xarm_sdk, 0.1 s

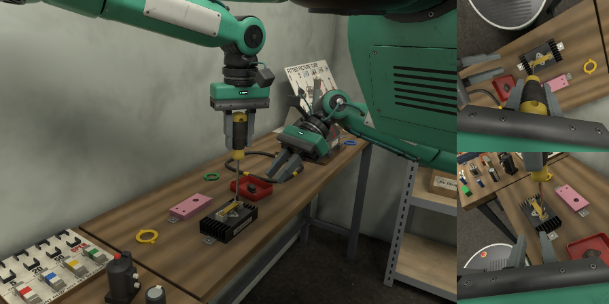R 391 30 103, 2 77 -64, 100 -3 -1, 24. L 419 113 190, 0 1 -100, 30 95 2, 31. Camera -116 492 414, 78 -51 -35, -55 -83 0
right.set_servo_cartesian([391.0, 30.3, 102.9, -179.2, -50.5, 87.5])
right.set_gripper_position(183)
left.set_servo_cartesian([419.4, 113.1, 189.7, 179.1, 0.0, 162.5])
left.set_gripper_position(240)

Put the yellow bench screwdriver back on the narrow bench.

right.set_servo_cartesian([391.5, 30.5, 102.7, -179.1, -50.4, 87.5])
left.set_servo_cartesian([420.1, 114.1, 182.9, 179.1, -0.1, 157.5])
left.set_gripper_position(0)
